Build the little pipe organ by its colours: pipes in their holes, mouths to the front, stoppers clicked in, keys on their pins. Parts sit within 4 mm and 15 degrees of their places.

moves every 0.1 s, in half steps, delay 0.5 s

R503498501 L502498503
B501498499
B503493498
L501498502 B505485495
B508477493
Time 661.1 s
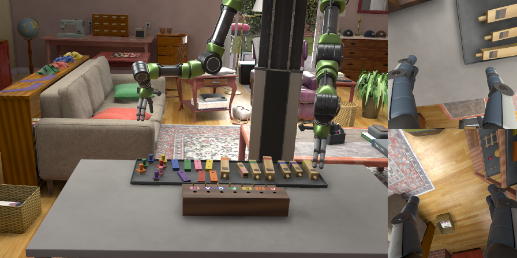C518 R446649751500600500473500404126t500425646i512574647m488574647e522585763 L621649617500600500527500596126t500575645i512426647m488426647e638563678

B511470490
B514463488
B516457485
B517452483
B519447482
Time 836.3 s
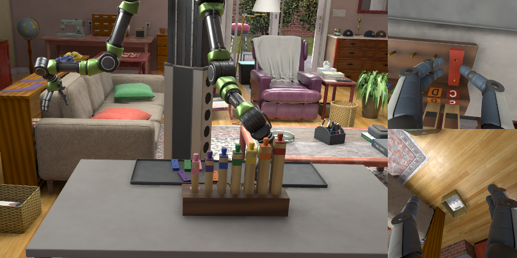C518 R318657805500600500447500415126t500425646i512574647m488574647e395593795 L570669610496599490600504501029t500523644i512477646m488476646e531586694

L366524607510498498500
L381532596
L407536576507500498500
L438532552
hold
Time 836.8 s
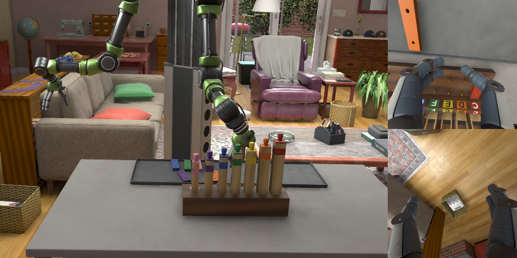C518 R318657805500600500447500415126t500425646i512574647m488574647e395593795 L548665629499600494600502501032t500525646i512476647m488476647e520595717

hold
hold
hold
hold
L506518502502506501500t500502500i500498500m500498500
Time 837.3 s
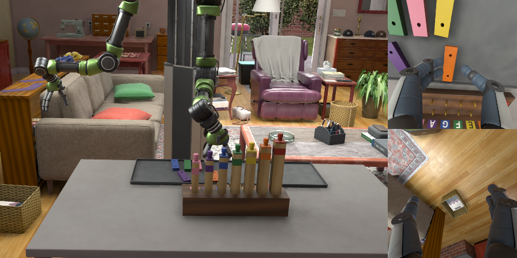C518 R318657805500600500447500415126t500425646i512574647m488574647e394593795 L527671646501600499600499502032t500525646i512476647m488476647e517597730

L512536502500508503500
L512546502500508503500t500502500
L509544502
L504530501
L503516503500502500500
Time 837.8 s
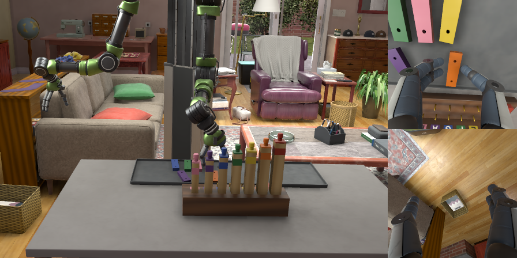C518 R318657805500600500447500415126t500425646i512574647m488574647e394593795 L525672648500600500600500502032t500525646i512476647m488476647e517597731

L502506501
hold
hold
hold
L503500500t500494500i500506500m500505500
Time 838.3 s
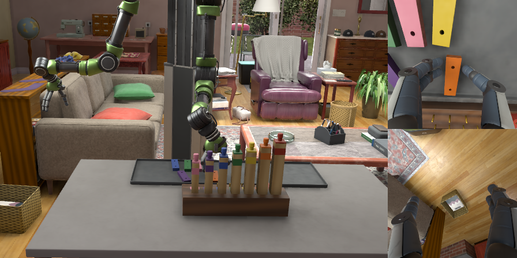C518 R318657805500600500447500415126t500425646i512574647m488574647e394593795 L526679648499600500600501498037t500528646i512474647m488474647e517597730

L503502500
Lt500494500i500506500m500505500
L502500501t500499500i500501500m500501500
L502490501t500493498i500505498m500504499
L503474500t500486495i500510496m500509497
L517450486t500480492i500515495m500515495
L535430467500498500500t500482493i500515495
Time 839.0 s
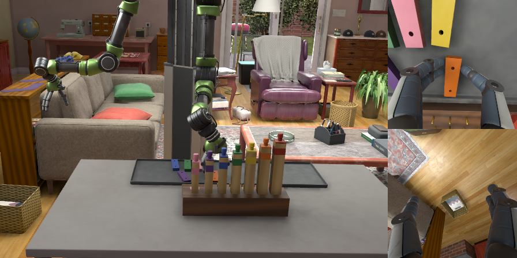C518 R318657805500600500447500415126t500425646i512574647m488574647e394593795 L526680648500600500600500497029t500524646i512478647m488477647e517597730

L565430437500496500500i500516495
L593440411
L614458389498496499500
L624472377498494499500
L625486372
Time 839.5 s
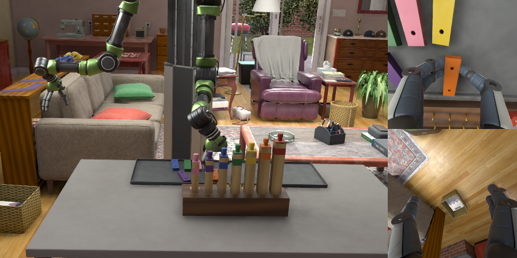C518 R318657805500600500447500415126t500425646i512574647m488574647e394593795 L526677647500600500600500497023t500520645i512480646m488480646e517597730

L621496374498494499500
L600504393
L574508418
L544508451
hold
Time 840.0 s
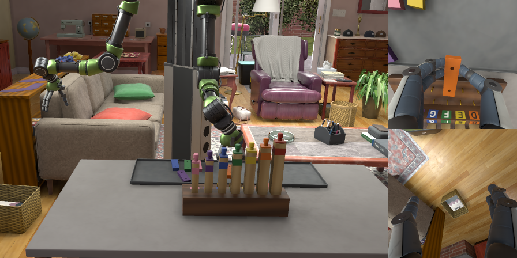C518 R318657805500600500447500415126t500425646i512574647m488574647e394593795 L542667631499600500600501500022t500519645i512480646m488480646e519595716

hold
hold
hold
hold
hold
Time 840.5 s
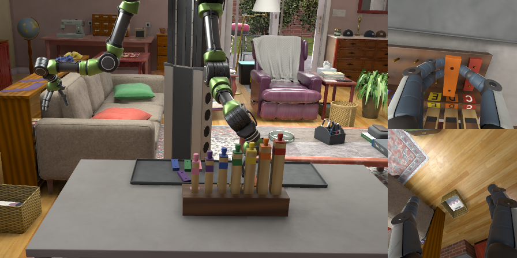C518 R318657805500600500447500415126t500425646i512574647m488574647e395593795 L560667612500600500600500502022t500519645i512480646m488480646e527585692

hold
L499498502
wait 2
L502504501498496506500
L504510501496494507500
L504514501496494507500
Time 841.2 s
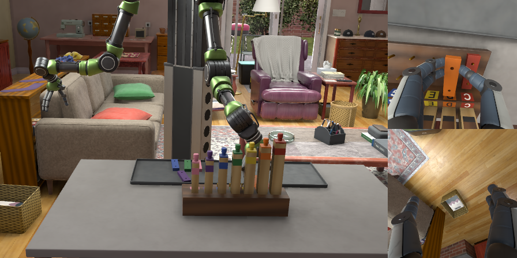C518 R318657805500600500447500415126t500425646i512574647m488574647e395593795 L561668610500600500600500502022t500519645i512480646m488480646e527584690

L503514503
L502516504
L502520504
L502522501
L502524501
L500518500
hold
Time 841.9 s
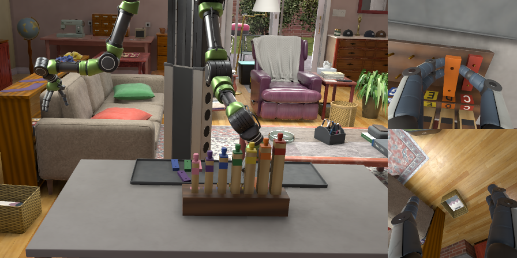C518 R318657805500600500447500415126t500425646i512574647m488574647e395593795 L561670610497600498600503505022t500519645i512480646m488480646e528584690

hold
L500500503
hold
hold
hold
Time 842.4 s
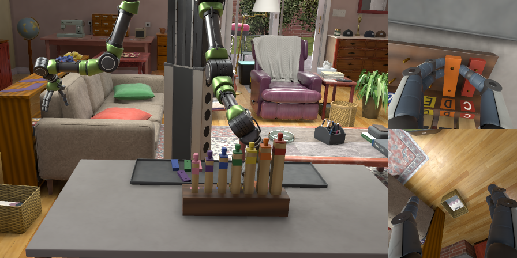C518 R318657805500600500447500415126t500425646i512574647m488574647e395593795 L561674610496600498600504505022t500520645i512480646m488480646e529582688

L499500502t500488496i500512496m500511496
Lt500496499i500504499m500504499
L497498503t500501500i500499500m500499500
L497494503t500502500i500498500m500498500
L497486503t500502500i500497500m500497500
L498476506i500497500m500497500
L490462521m500498500
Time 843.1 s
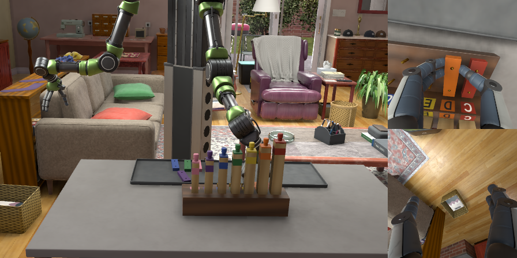C518 R318657805500600500447500415126t500425646i512574647m488574647e395593795 L561674610496600498600504505023t500520645i512480646m488480646e529582687

L480450543500502500500t500500499
L457454579500506500500i500499500
L439462611501508498500t500501500
L424476635501510498500t500502501
L415486645501510498500
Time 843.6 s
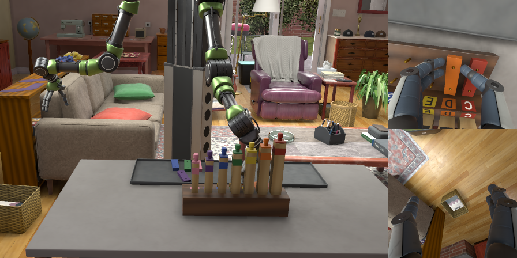C518 R318657805500600500447500415126t500425646i512574647m488574647e395593795 L561673610497600498600504505030t500524645i512477647m488477646e528583689

L411494650501510498500
L410502649501510498500m500499500
L408508647501508498500
L409512646501508498500
L411520644501510498500
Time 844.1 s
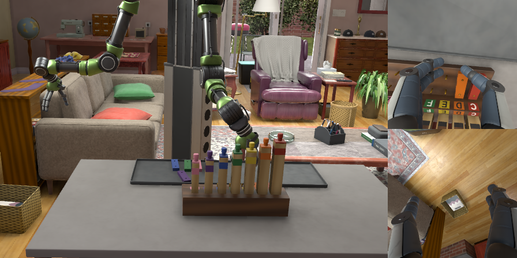C518 R318657805500600500447500415126t500425646i512574647m488574647e395593795 L551665627497600498600503501032t500525645i512476647m488476646e523593709

L416528638501510498500
L431532614503508500500
L451532584503506500500
L472524549
L487514525
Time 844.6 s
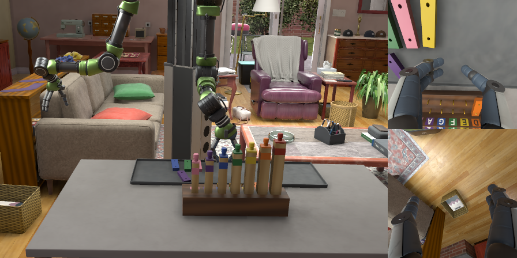C518 R318657805500600500447500415126t500425646i512574647m488574647e394593795 L535666652499600498600501496033t500525645i512476647m488475646e518597739

hold
hold
hold
hold
L503514503t500502500i500498500m500498500
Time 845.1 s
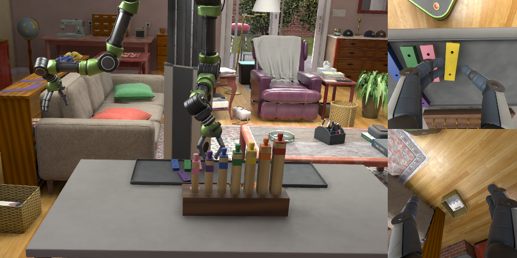C518 R318657805500600500447500415126t500425646i512574647m488574647e394593795 L522671673500600499600500491033t500525645i512476647m488475646e521595757

L506528502
L506538502i500498500
L507540501
L510534501
L513526500
L511514499497502500500
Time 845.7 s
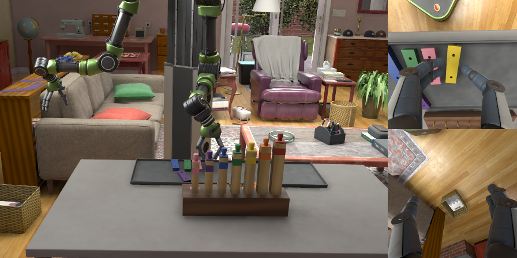C518 R318657805500600500447500415126t500425646i512574647m488574647e394593795 L522672674500600500600500491034t500526645i512475647m488475646e522595757

hold
L504502501
L503500500500500500500
L502500501
hold
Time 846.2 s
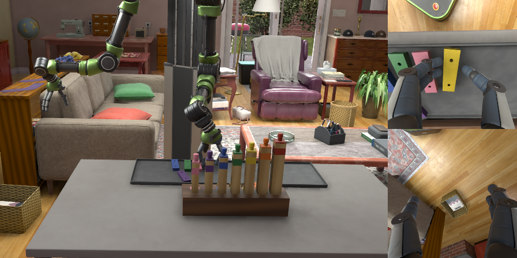C518 R318657805500600500447500415126t500425646i512574647m488574647e394593795 L523679674500600500600500491037t500527646i512474647m488473646e521596756

Lt500496500i500504500m500504500
Lt500495500i500505500
L503502500t500495500i500505500m500505500
Lt500495500i500505500m500505500
Lm500505500
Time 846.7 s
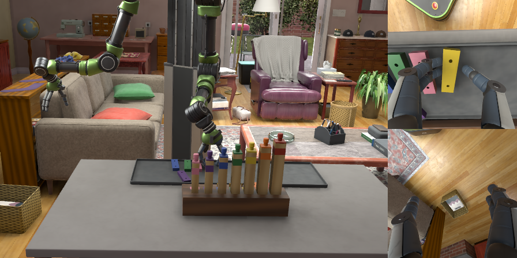C518 R318657805500600500447500415126t500425646i512574647m488574647e394593795 L524680674500600499600500490037t500527646i512474647m488473646e521595756

Lt500493498i500505499m500504499
L502500501t500486495i500510497m500509497
L502490501t500482492i500514495m500512495
L503476500t500486494i500512496m500511496
L509452486t500485494i500514495m500513495
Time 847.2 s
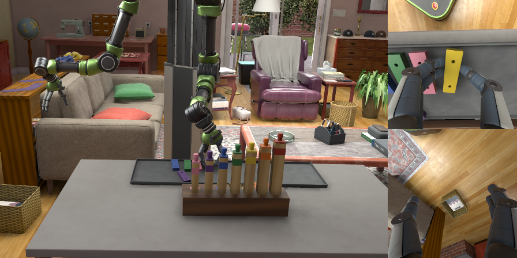C518 R318657805500600500447500415126t500425646i512574647m488574647e394593795 L524680674500600500600500490027t500522646i512479647m488478646e521596756

L518436466500498500500t500484494i500516494m500515495
L532432430500496500500t500483494
L546440395500494500500m500515495
L556454367500492500500
L562468354500492500500
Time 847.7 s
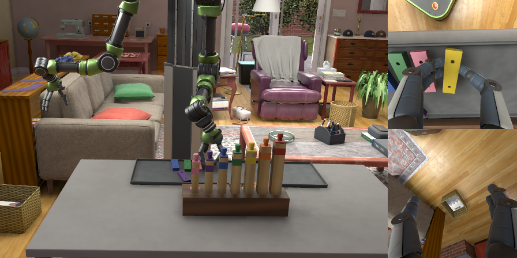C518 R318657805500600500447500415126t500425646i512574647m488574647e394593795 L524678674500600499600500490023t500519644i512480647m488479646e521595756

L566478346500492500500
L566482346498492499500
L567486345498490499500
L564492345498490499500
L563500344
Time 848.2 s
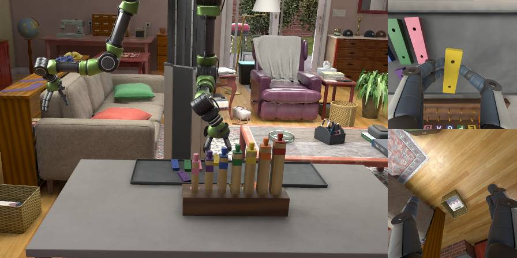C518 R318657805500600500447500415126t500425646i512574647m488574647e394593795 L529668660500600499600500493022t500519644i512480646m488479646e518597746

L558506350497492500500
L547510375
L536512407497494500500
L522508445
L510504472
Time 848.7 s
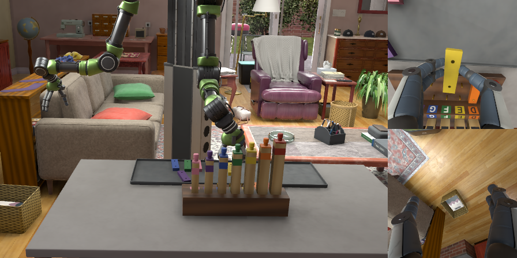C518 R318657805500600500447500415126t500425646i512574647m488574647e394593795 L542665628500600500600500499022t500519644i512480646m488479646e519595716

hold
hold
hold
hold
L503506503500496503500
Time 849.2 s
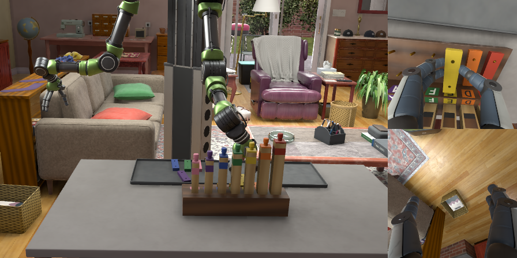C518 R318657805500600500447500415126t500425646i512574647m488574647e395593795 L550667607500600499600500503022t500519644i512480646m488479646e523584690

L505512504502494504500
L505516504503494505500
L503518503
L502518501
L502520501499500502500
L500522503
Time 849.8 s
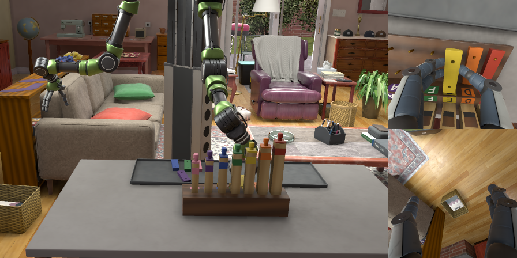C518 R318657805500600500447500415126t500425646i512574647m488574647e395593795 L550667606500600498600500503022t500519644i512480646m488479646e523583688

L500524503
hold
L502510501
hold
hold
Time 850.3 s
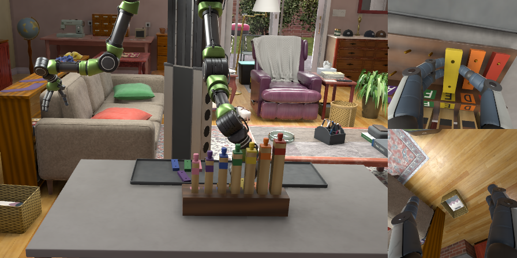C518 R318657805500600500447500415126t500425646i512574647m488574647e395593795 L550671606497600500600503506022t500519644i512480646m488479646e524581684

hold
L500498503
Lt500487496i500512496m500512496
L500500503t500496499i500504499m500504499
L499500502t500501500i500499500m500499500
